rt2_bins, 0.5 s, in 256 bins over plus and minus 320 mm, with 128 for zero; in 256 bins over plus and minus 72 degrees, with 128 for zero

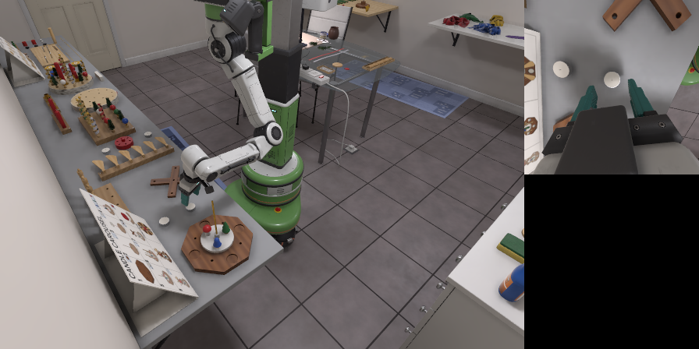R 671 52 835, 2 -26 -97, -100 -7 0, 58. Base. Camera 1267 751 1718, -64 -39 -66, -53 85 1

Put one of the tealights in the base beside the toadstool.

0 128 127 126 128 128 128 97 128 128 128
